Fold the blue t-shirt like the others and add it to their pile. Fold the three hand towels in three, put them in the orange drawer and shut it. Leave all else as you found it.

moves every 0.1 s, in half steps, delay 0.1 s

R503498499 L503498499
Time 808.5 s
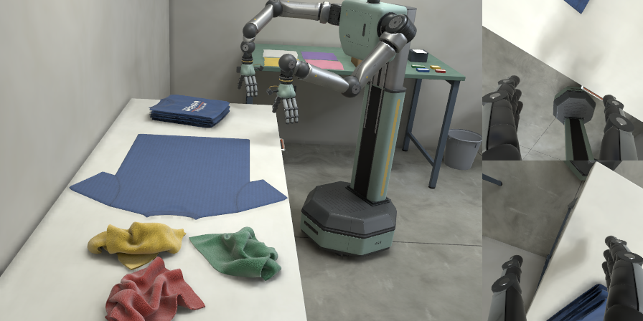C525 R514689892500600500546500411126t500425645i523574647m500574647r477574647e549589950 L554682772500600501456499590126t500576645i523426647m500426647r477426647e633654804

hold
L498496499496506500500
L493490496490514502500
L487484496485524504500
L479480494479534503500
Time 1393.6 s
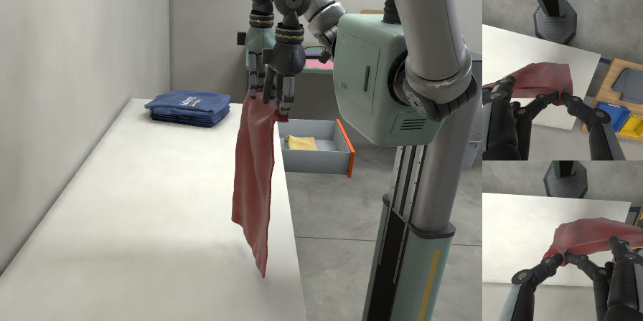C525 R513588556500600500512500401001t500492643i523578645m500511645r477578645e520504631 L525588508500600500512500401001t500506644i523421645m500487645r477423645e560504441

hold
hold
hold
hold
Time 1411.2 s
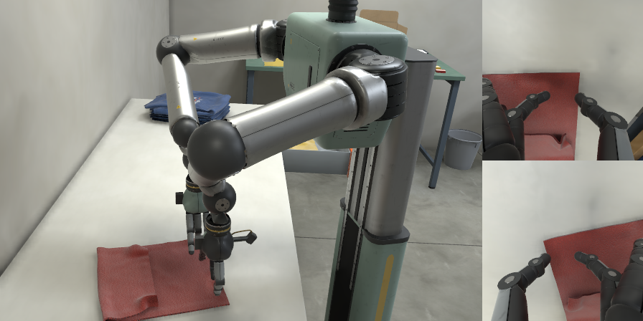C525 R476697549500600500518500402037t500472645i523603629m500527647r477601631e455581605 L492696496500600500519500402038t500529645i523397629m500472647r477404635e493583434

R512514503500498500500 L517516508500496500500e495510511
R510516502500496500500 L513516505e497510512
R506516501 L507516504500496500500
R502516500 L505516503
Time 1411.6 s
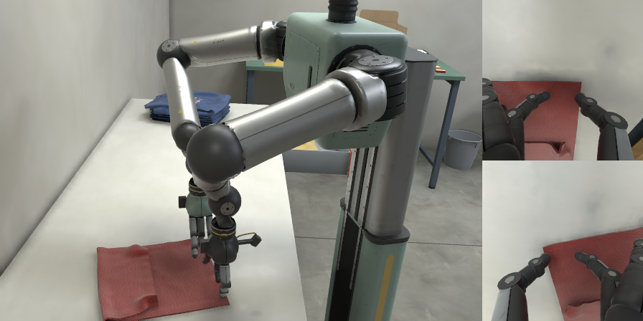C525 R478700550500600500521500402037t500472645i523603629m500527647r477601631e455583604 L495700498500600500522500402038t500529645i523397629m500472647r477404635e493585436

R502516500 L504518501
R502514500e505520505 L502518499
R502512500e506522508 L502516499
R502510500m500501500e506520510 L502510500
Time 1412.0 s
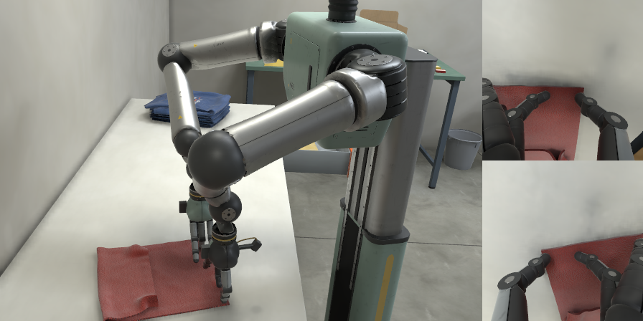C525 R478704550500600500521500402037t500472645i523603629m500526647r477601631e456587604 L496704498500600500523500403038t500529645i523397629m500472647r477404635e493588437

Re505516505 L502506500
hold
hold
Rt500499500m500502501 Lm500500501
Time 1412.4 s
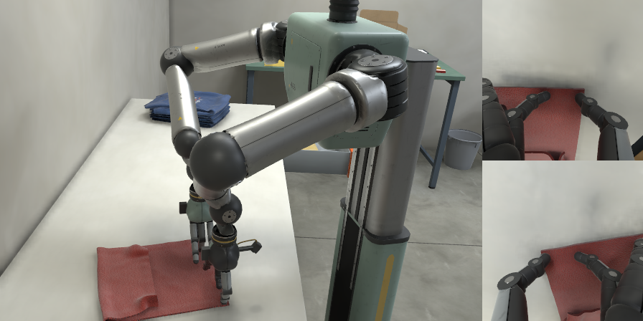C525 R478704549500600500521500402037t500472645i523603629m500526646r477601631e457589606 L496705498500600500523500403038t500529645i523397629m500473646r477404635e493589437

Rt500501500m500500501r500502498 Lt500498500m500501501r500493494
R502508500t500505500m500497501 Lt500495500m500504501
R502508499t500504500 L501506502
R503508497t500504500m500496500r500502498 L499506504t500495500m500504500
Rt500504500m500496500 Lt500495500m500504500
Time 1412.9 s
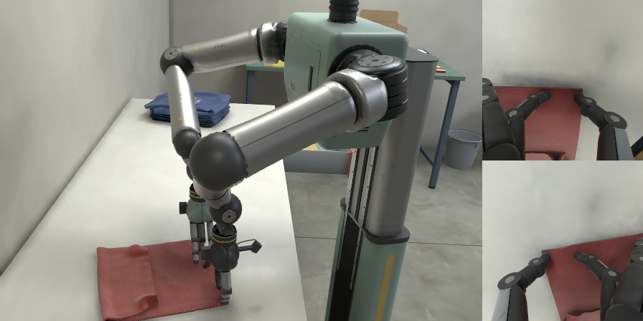C525 R478704549500600500521500402034t500473645i523603629m500525646r477601631e457589606 L496705498500600500523500403034t500527645i523397629m500475646r477400632e493589437

R502508499t500504500 L501506502t500495500m500504500
R503508497m500497501 L501506504t500495500
R505506497t500504500m500497501 Lt500495500m500504501
R505506497t500504500m500497501 L500504502
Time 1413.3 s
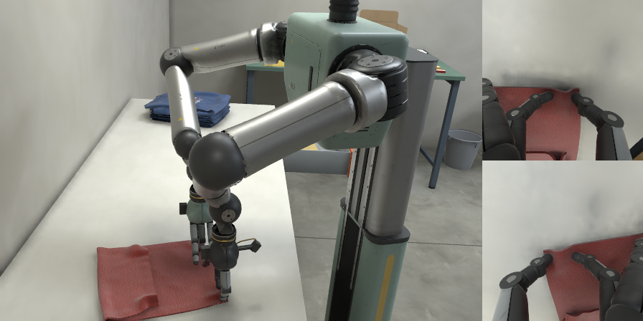C525 R478704548500600500521500402029t500475645i523603629m500522646r477600631e457589605 L496705499500600500523500403026t500522645i523397629m500478646r477400631e493589438

Rm500497501 L500504502t500496500m500504500
R504506499t500504501m500497501 L501506502t500496500m500504500
R504506499m500496501 L501506502t500496500m500504500
R504506499t500504500 L500504502t500496500
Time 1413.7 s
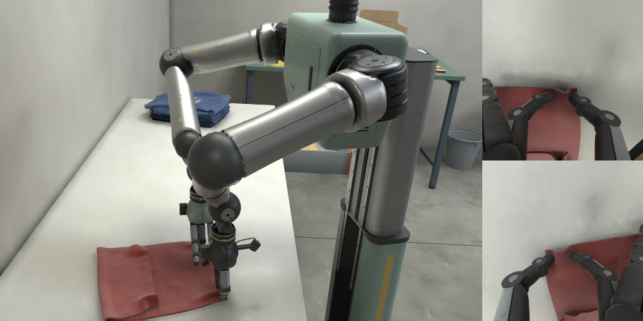C525 R479704548500600500521500402022t500478644i523603629m500518646r477600631e456589604 L495705500500600500523500403019t500518645i523397629m500481646r477399631e493589438

R503508497t500505500m500496500 L500504502t500496501m500504501
Rt500505500m500495500 L500506502t500496500
L501506502t500498500m500504500
R504508501t500499500m500496500 Lt500499500m500501500
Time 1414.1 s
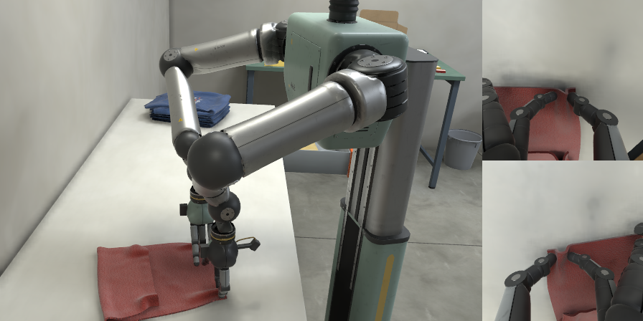C525 R479704547500600500521500402016t500482645i523603629m500515646r477600631e456589603 L495704501500600500523500403014t500516645i523397629m500484647r477399631e492589439

Rt500505498i500499501m500492497r500502498 Lt500489496i500502502m500515494r500499499
Rt500516493i500495504m500477489r500499501 Lt500480490i500505504m500529485r500502502
Rt500525488i500494505m500466479r500496503 Lt500473485i500508506m500538476r500506505
Rt500523488i500494505m500466478r500494505 Lt500478488i500507506m500534479r500507506
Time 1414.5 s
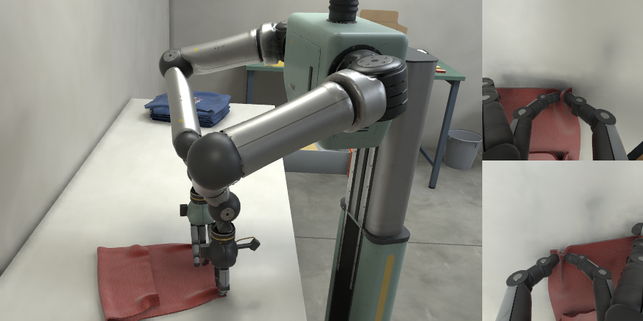C525 R479704546500600500521500402003t500488642i523600631m500509644r477599632e456590603 L495705501500600500523500403002t500510643i523400632m500490644r477401632e492590439

Rt500520490i500494505m500468480r500493505 Li500506505m500533480r500507506
Ri500494505r500494505 Li500507505r500506504
Ri500493505r500494504 Lr500504503
Ri500493505r500494504 Lr500504502
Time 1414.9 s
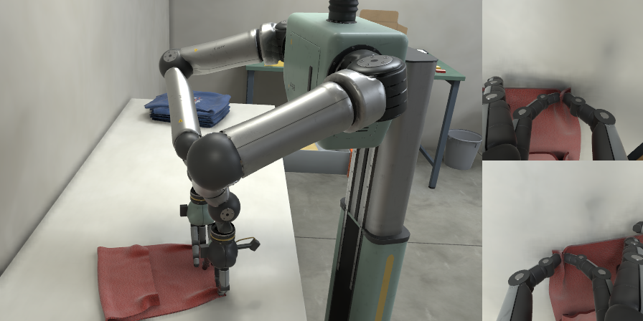C525 R479704547500600500521500402001t500490642i523594637m500508644r477592638e457590603 L495705501500600500523501403001t500509642i523409638m500490644r477409639e492590439

Li500505503r500504503
Ri500496503r500495503 Li500506503r500503502
R501502502i500498501 L501500496i500506503r500503502
R500498502 L497496495i500505503r500499499
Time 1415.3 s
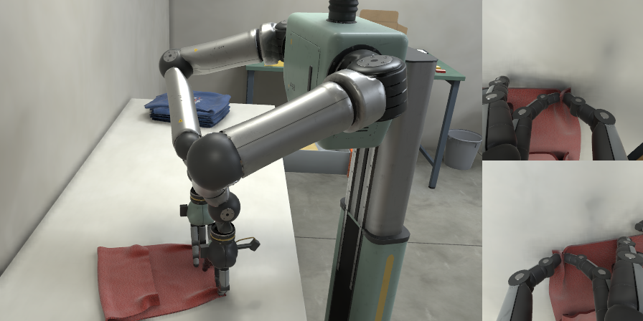C525 R479704547500600500521500402001t500490642i523588641m500508644r477586642e457590603 L495705501500600501523501403001t500509642i523416642m500490644r477413642e492590439

R496490501i500501499r500498501 L493488494i500505502
R492480500500500498500r500498501 L489478493499500498500
R488472497501500496500r500498501 L485470494501500496500
R483466494503500497500t500520489r500498501 L479464493501502496500i500502501
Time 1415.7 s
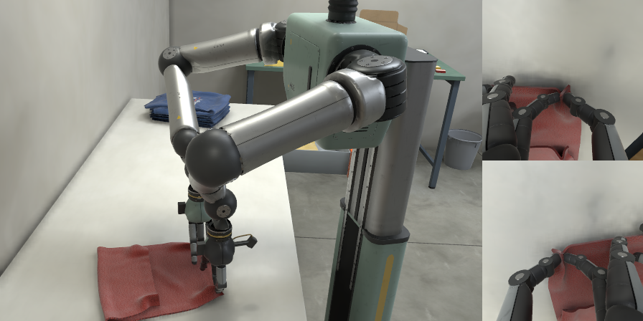C525 R477701546501600500521500402001t500489642i523584643m500508644r477584643e456588604 L493702500501600500523500403001t500509642i523421644m500490644r477416643e492588439

R478462491503500497500r500498501 L472460489501502496500e496462491
R472460489501500494500 L468458488501502494500e496458489
R467458490502500492500r500498501 L462456487502502492500
R462456487502500492500 L458456486502500492500
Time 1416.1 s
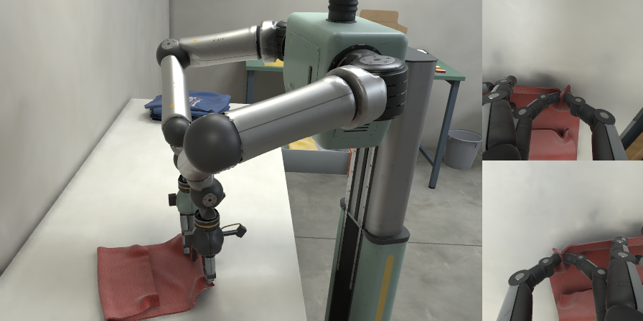C525 R471692544506600501521500402001t500489642i523584643m500508644r477582644e455581604 L485692498505600502521501402001t500509642i523422645m500490644r477416643e492578436

R456454486504500493500 L455454483502500492500
R452456485504502493500e494466482 L455456483502502492500
R450458484504502493500r500499500e494466480 L451458482504502493500
R449466482502500492500e495478476 L451466482504502493500
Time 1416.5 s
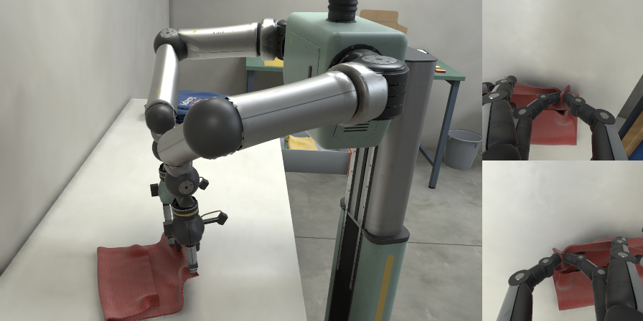C525 R460683541511599503520501402001t500489642i523584643m500508644r477581644e453573601 L475683494511599504520501402001t500509642i523422645m500490644r477416643e492571434

R452474485502500492500r500499500e496484472 L453474483502500492500
R469484491r500498501e498492481 L471486491
Re500498492 L492496498500500498500
L504500501
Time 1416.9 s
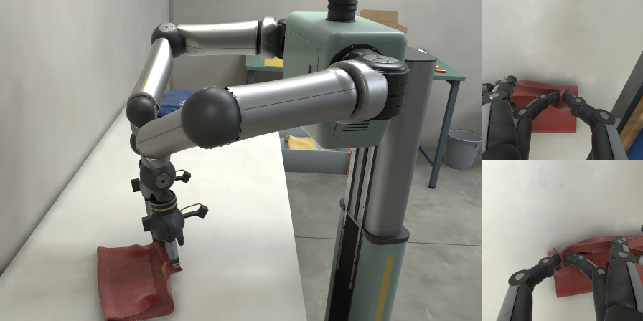C525 R453680539515599504521501402001t500489642i523584643m500508644r477579645e453571598 L468680492515599505520502402001t500509642i523422645m500490644r477416643e491569435

hold
Rr500499500
hold
hold
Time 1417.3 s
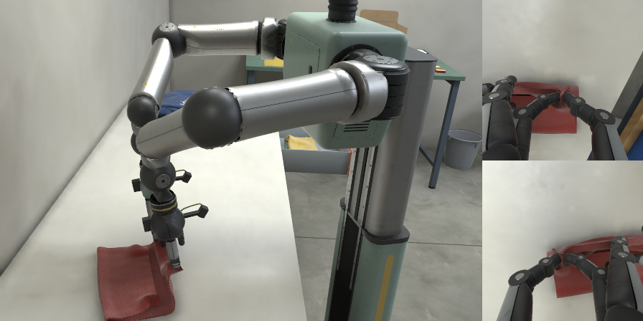C525 R454679539515599504521501402001t500489642i523584643m500508644r477578645e453571598 L468679492515599505520502402001t500509642i523422645m500490644r477416643e491569435

hold
hold
hold
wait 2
R479500495503502497500 L479498493500500498500
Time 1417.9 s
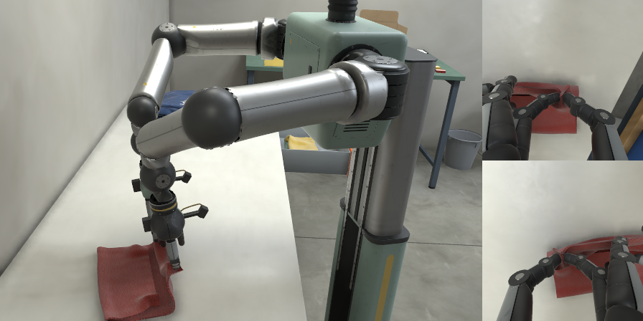C525 R454680539515599504521501402001t500489642i523584643m500508644r477577645e453571598 L468679492515599505520502402001t500509642i523422645m500490644r477416643e491569435

R458500488503502495500 L459500484501502494500
R446506483501500494500 L447506479501502494500
R446512483501500494500 L447512481501500494500
R448516484501502494500 L449514482501500494500
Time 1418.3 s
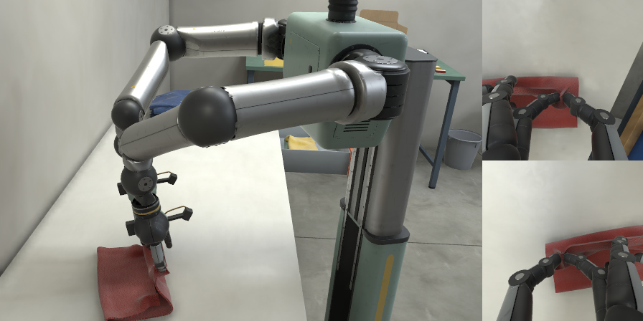C525 R443681536520598506520502402001t500489642i523584643m500508644r477577645e453573590 L457681489519598506520502402001t500509642i523422645m500490644r477416643e489570440

R448516484501502496500 L449518482501500496500
R452520485503500497500 L453520483501500496500e480518549
R456524486 L457524484e482518551
R460526489500500500500 L459526484500502500500
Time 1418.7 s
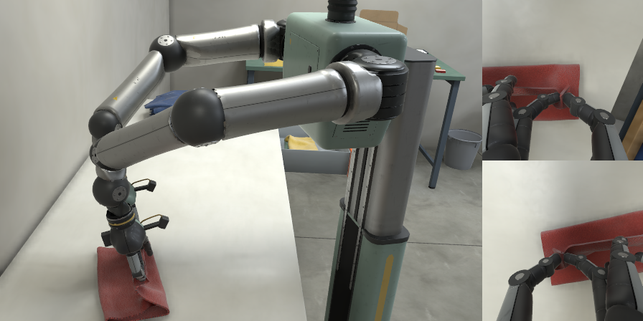C525 R433685532523597507519503402001t500489642i523584643m500508644r477577645e454576581 L447685485523597507520503402001t500509642i523422645m500490644r477416643e486573446

R465530490 L464530487
R473530492 L473530492
R481526494 L481526494
R486518497 L487520495
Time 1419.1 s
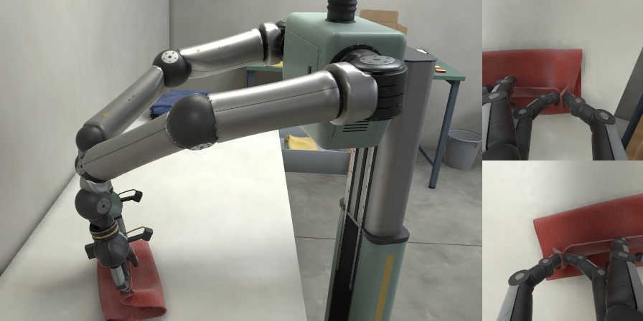C525 R425692530524597507519502402001t500489642i523584643m500508644r477577645e458583568 L440692483523597507519503402001t500509642i523422645m500490644r477416643e483578456

R492514498 L491514496
R496506499
hold
hold
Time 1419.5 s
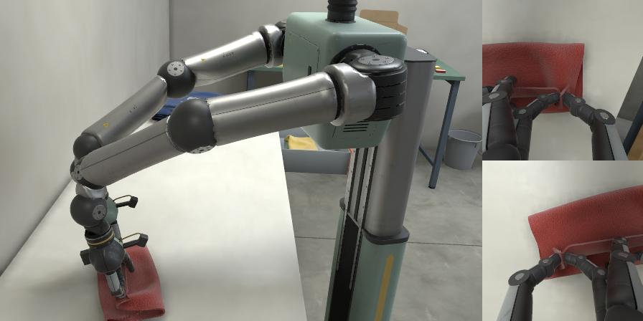C525 R423695529523597507519502402001t500489642i523584643m500508644r477577645e462588561 L438695482523597507519503402001t500509642i523422645m500490644r477416643e483582460

hold
hold
hold
R509496506 L504500499
hold
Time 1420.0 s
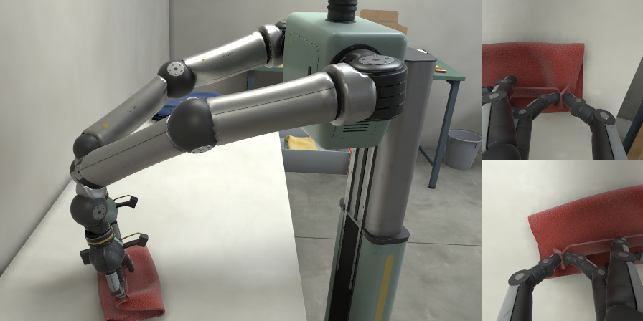C525 R423695529523597507519502402001t500489642i523585643m500508644r477577645e462588561 L438695482523597507519503402001t500509642i523422645m500490644r477416643e483582460

R506496508
R505496505
hold
hold
hold
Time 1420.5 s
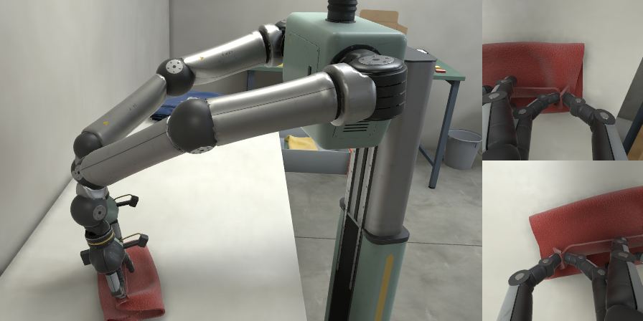C525 R423695529523597507519502402001t500489642i523585643m500508644r477577645e461587562 L438695482523597507519503402001t500509642i523422645m500490644r477416643e483582460

R504498507 L505498497
R502498509t500514493m500475486r500505498 L505498495t500485492i500495498m500526486
R502498511t500500499i500511492m500494497r500514493 L506498493t500501499i500486492m500507497r500489492
R502500511t500487502i500517487m500512502r500519489 L506500491t500514502i500480488m500489502r500483487e501516504
R502500511t500484502m500516502 L504500491t500517502i500485490m500486502
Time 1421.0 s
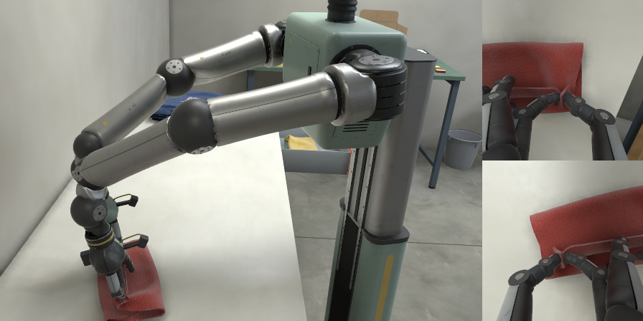C525 R423695530523597507519502402002t500489642i523585642m500509644r477582643e461587562 L438695482523597507519503402003t500510643i523418643m500489645r477415642e483582459

R502498509t500483502m500518502r500512491 L506500493t500518502i500487490m500484502
R502498509t500491501i500507494m500510501r500509493 L505498495t500510501m500491501r500493494
R502498509i500506495m500503501 L505498495t500504500i500494495m500497500r500494495
R502498509t500500501i500506495 L503500495r500494495
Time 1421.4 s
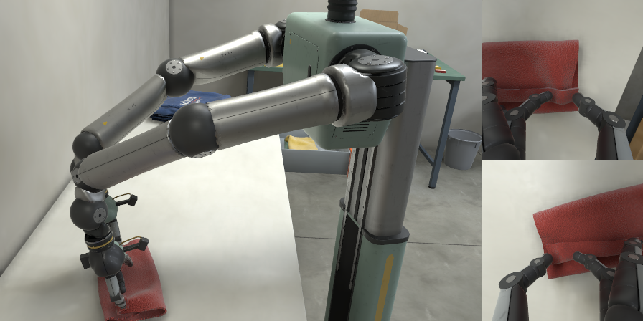C525 R422695532523597507519503402034t500473644i523597634m500525646r477600631e461588563 L438695480523597507519503402034t500527645i523399631m500474647r477403634e484583458

R502498509i500504496m500499500 L505500495t500499500m500501500r500494494
Ri500503497 Lr500497497
L504498499r500498498
Lr500497497
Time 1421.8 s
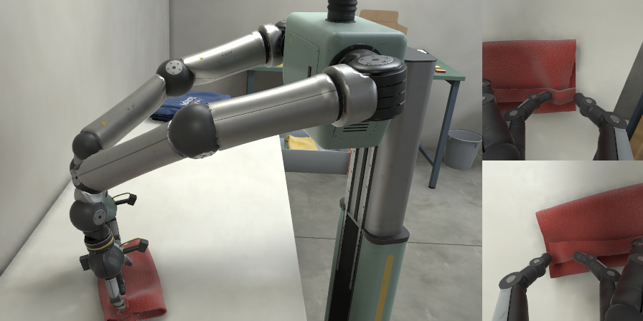C525 R421696533523597507519503402033t500474645i523602630m500524647r477602630e461588563 L438696479523597507519503402033t500526645i523397629m500475647r477400631e484583458

hold
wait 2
R505490505500496502500 L504490501500504500500r500498498
R504480507498490501500 L504480499501508502500
R502470509495484503500 L505468497501512504500
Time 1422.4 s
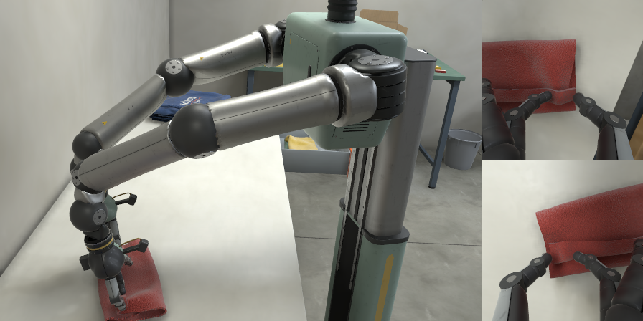C525 R422695533523597507521503402033t500474645i523603629m500524646r477602630e460587564 L438695479523597507518503402033t500526645i523397629m500475647r477400631e484583458

R504464507493478503500 L507464496503518507500
R504466507493476504500 L507468496503522507500
R505476505493474504500 L505476497503522507500
R507486504493470504500 L506484501503524507500
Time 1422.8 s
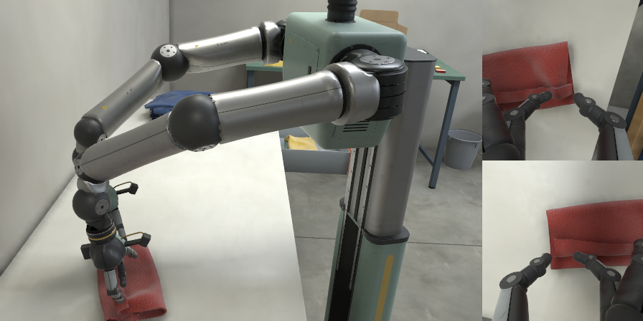C525 R421688534518598506537499407033t500474645i523603629m500524646r477602629e455578575 L439688478519598506503505400033t500526645i523397629m500475647r477401632e485575450

R509492504495468505500 L507490504500528508500
R512494501495466505500e498480510 L511494507500530508500
R516494502495466505500e496480509 L513494507500530508500
R520494503495466505500 L516496510503530507500
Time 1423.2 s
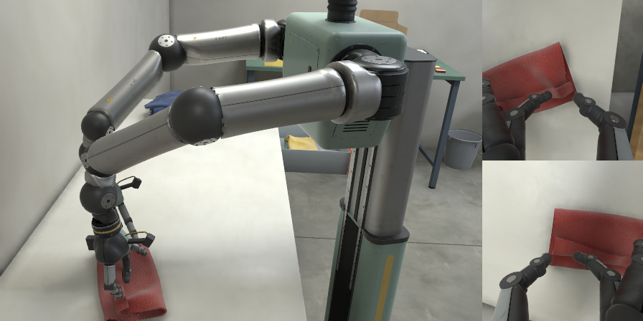C525 R423687534514599506556497417033t500474645i523603629m500524646r477602629e454574578 L440687478514599503484506401033t500526645i523397629m500475647r477401632e485572447

R520496503495468505500 L518496512503530507500
R520496503493468504500e495502523 L518496512500528508500
R520496501493466504500 L518496512500528508500
R522498503494466507500 L519496515501530506500
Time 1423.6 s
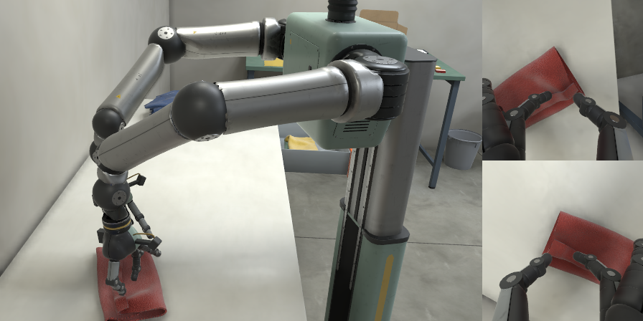C525 R426686534509600504575496434033t500474645i523603629m500524646r477602629e453571583 L443686480509600502463505407033t500526645i523397629m500475647r477401632e486569444

R522496501494468507500 L517496514501530506500
R522498501495468505500 L518498512500528508500
R521498499497466505500 L518500512500528508500
R519500498497466505500 L516500512499530506500e503506497
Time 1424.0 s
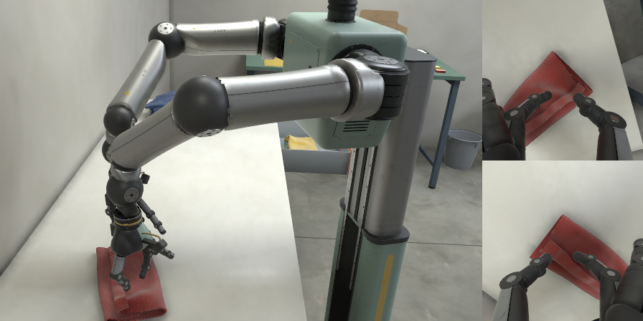C525 R431686534503600501591498458033t500474645i523603629m500524646r477602629e453568588 L446686483503600500441502419033t500526645i523397629m500475647r477401632e487566442

R519502498499466506500 L516502512499530504500
R521504499499468504500 L516504512497528503500
R521504497499466504500e500506500 L513504513497528505500
R521506499499466506500e499512504 L515506516497528505500e499510504
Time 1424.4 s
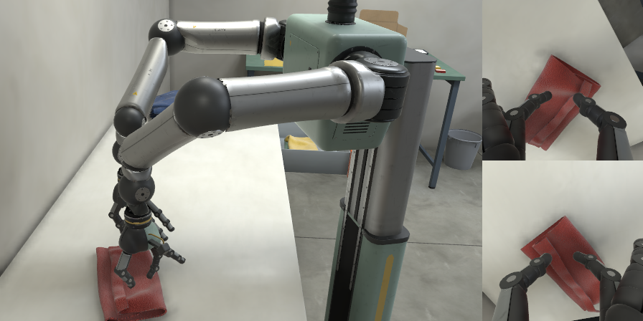C525 R435687534499600501598501482033t500474645i523603629m500524646r477602629e453567589 L449687486500600499424499434033t500526645i523397629m500475647r477401632e487566443

R521508497499466506500e501516504 L517508516497528505500e501522496
R524510495499466506500e501520506 L517510514499528506500e504524493
R524512495501468506500e500526508 L517510514499528504500e506526493
R522510495499468506500e501524506 L515510516497528503500
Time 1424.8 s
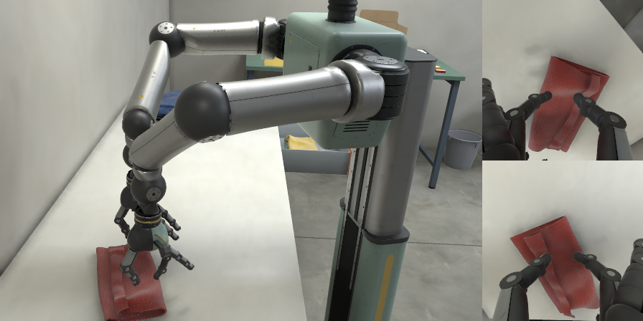C525 R439688533495600499600505505033t500474645i523603629m500524646r477602629e453569590 L452689489496600498414495450033t500526645i523397629m500475647r477401632e488569441

R521510497499470504500e501520504 L515512514497526503500
R515508497499476504500e501510496 L511508513497522503500
R513506497500484502500 L508504510499514504500
R509502498500492502500 L505502503500506502500
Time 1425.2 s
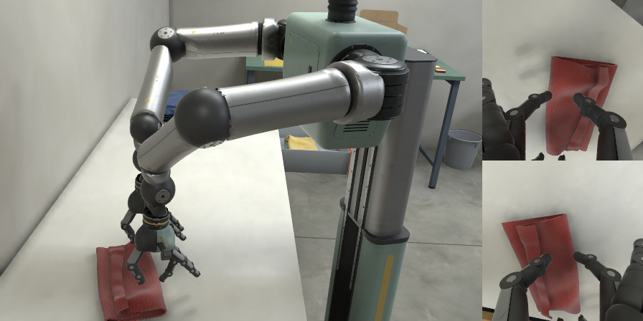C525 R443691532492600497596508528033t500474645i523603629m500524646r477602629e453573591 L455691492492600497405492469033t500526645i523397629m500475647r477401632e487571443

L504500499
hold
hold
hold
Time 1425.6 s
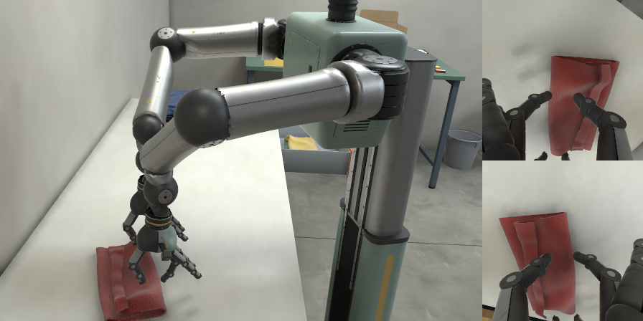C525 R443691531491600497595509530033t500474645i523603629m500524646r477602629e453573591 L455691492492600497405491470033t500526645i523397629m500475647r477401632e487571443

hold
R500498500 L500498500
R499500498
hold
L501498502
hold
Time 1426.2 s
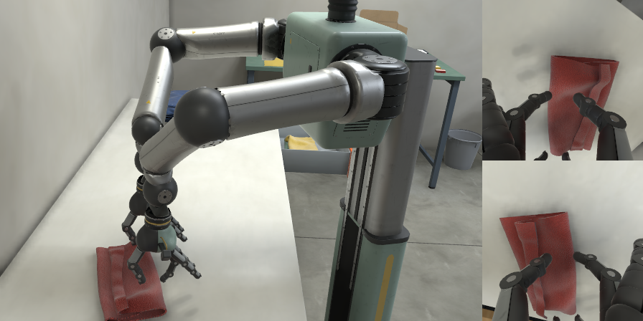C525 R443691531491600497595509530033t500474645i523603629m500524646r477602629e453573591 L455691492492600497405491470033t500526645i523397629m500475647r477401632e487571443

L502498500
R503500503 L504500501
R505506503 L506506501
R506514501 L507514504
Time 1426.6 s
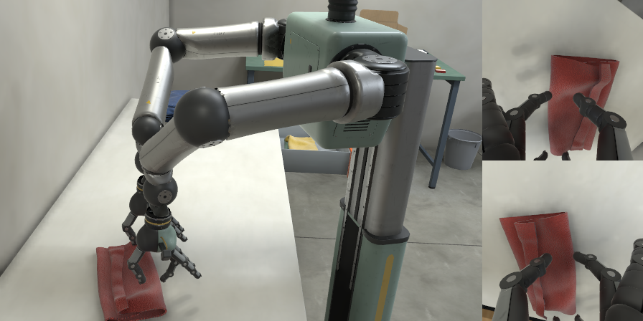C525 R443692531491600497595509530033t500474645i523603629m500524646r477602629e453573591 L455692492492600497405491470033t500526645i523397629m500475647r477401632e487571443

R508520502 L509522504
R508522502 L511524505e504534499
R506524501 L509526504e507540496
R504526501e504530499 L506528501e507538497
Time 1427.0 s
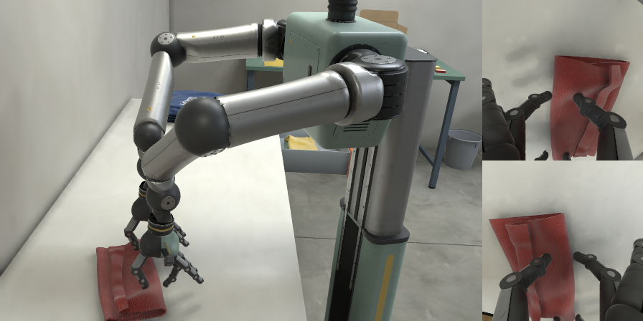C525 R444697532492600497595509530033t500474645i523603629m500524646r477602629e453577590 L457697493492600497405491470033t500526645i523397629m500475647r477401632e488578443

R502526500e505536503 L502528500e503526505
R503524503e506534501 L502524500
R501520502500500500500 L502520500
R502512500 L502514500
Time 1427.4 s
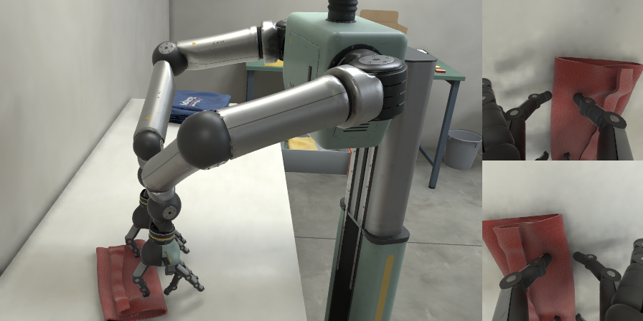C525 R444702532492600497595509530033t500474645i523603629m500524646r477602629e454582591 L457702493492600497405491470033t500526645i523397629m500475647r477401632e488582444

hold
R502502500
R502502500
L502502500t500500501
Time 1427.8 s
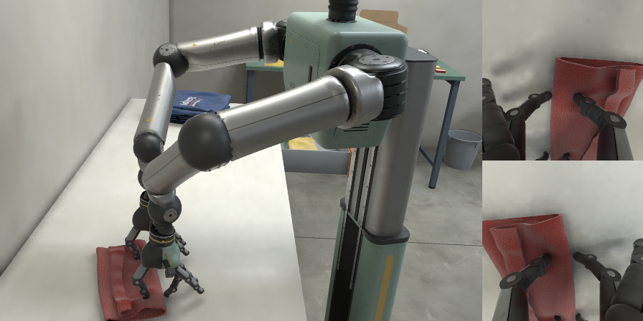C525 R444703532491600497595509530033t500474645i523603629m500524646r477602629e454583591 L457703493491600497405491470033t500526645i523397629m500475647r477401632e488583444

Rt500503500m500497500 Lt500498500m500503500
R500502500t500505500m500495500 L500502500t500496500m500505500
R498502500t500505500 L498502500t500495500
R498502500t500505500m500495500 Lm500505500
R500502500t500505500m500495500 L500502500t500496500m500505500
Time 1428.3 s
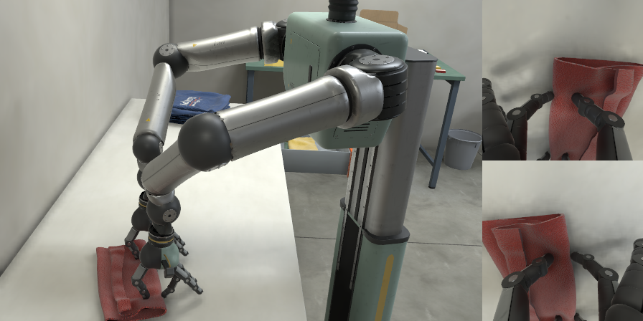C525 R443703531491600497595510530026t500477645i523603629m500520647r477602629e455584590 L456704493491600497405491470026t500523645i523397629m500479647r477401632e488583444

R500502500t500505500m500495500 L500502500t500496500m500505500
R498504500t500505500m500495500 L498504500t500496500m500505500
R498504500t500505500m500495500 Lt500496501m500506500
R500504500t500505500m500495500 L500504500t500496501m500506500
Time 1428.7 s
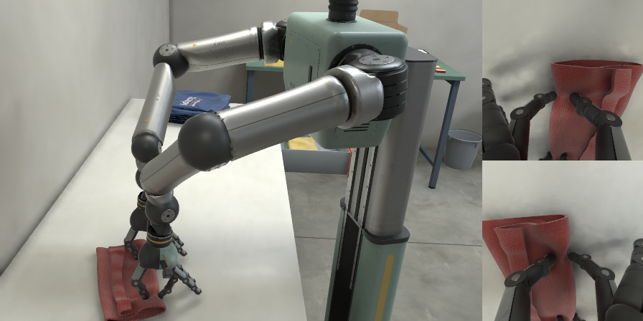C525 R442703531491600497595510530018t500481645i523603629m500516647r477602629e455584590 L455704493491600497405491470019t500520644i523397629m500483647r477401632e488583444

R498504500t500501500m500494500 L498504500t500496500m500506499
R500506500m500494500 L498506500t500495500m500507499
R500506500m500494500 L498506500t500495500m500507499
R500506500t500498500m500493499 Lt500498500
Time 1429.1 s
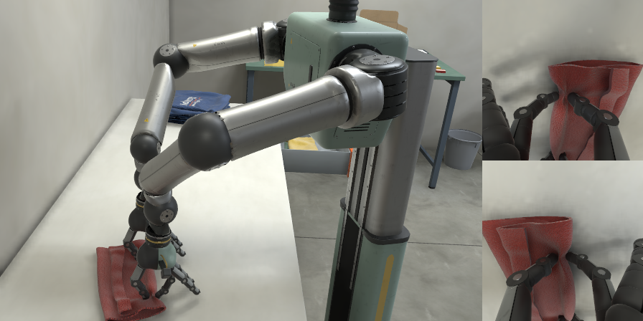C525 R441703531491600497595510530011t500484645i523603629m500512647r477602629e455584590 L454704492491600497405490470011t500516645i523397629m500487647r477401632e488583444

Rm500493499 Lt500497499m500506498
R500504500m500492499 Lt500487495i500504504m500521490r500499499
Rt500502500m500494497 Lt500478489i500506505m500534479r500502502
Rt500512496i500496504m500479489r500498502 Lt500473486i500506505m500538474r500505504
